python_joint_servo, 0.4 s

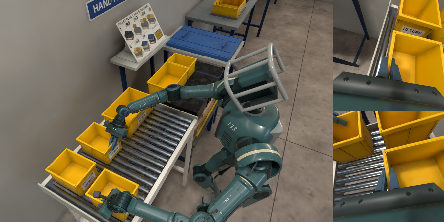R joints 76 16 -76 45 -81 54 -41, 691 -56 902, 34 57 -75, 86 -51 0, 9. L joints 74 40 -76 65 -98 46 -6, 693 249 901, 58 -31 -75, -47 -88 0, 9. Torso joints 365. Base. Camera 428 690 1923, -3 -70 -71, -100 4 1
right.servo_j([1.332, 0.282, -1.321, 0.784, -1.408, 0.937, -0.715])
right.gripper.move(0.009)
left.servo_j([1.284, 0.705, -1.329, 1.136, -1.717, 0.810, -0.111])
left.gripper.move(0.009)
torso.move(0.365)
base.move(0.000, 0.000, 0.000)

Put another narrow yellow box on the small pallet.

right.servo_j([1.439, 0.308, -1.315, 0.841, -1.405, 1.026, -0.629])
right.gripper.move(0.001)
left.servo_j([1.350, 0.723, -1.314, 1.172, -1.710, 0.887, -0.085])
left.gripper.move(0.001)
